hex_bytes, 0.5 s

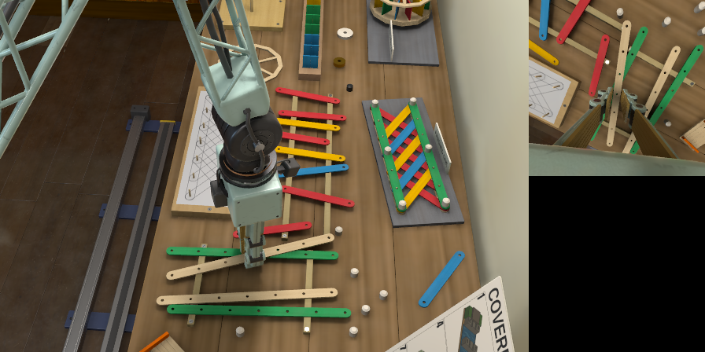R -29 1045 796, 0 100 7, 27 7 -96, 22. Camera 1079, 0 73 69, 100 0 0

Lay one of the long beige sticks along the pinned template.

8007FF800800800800E90
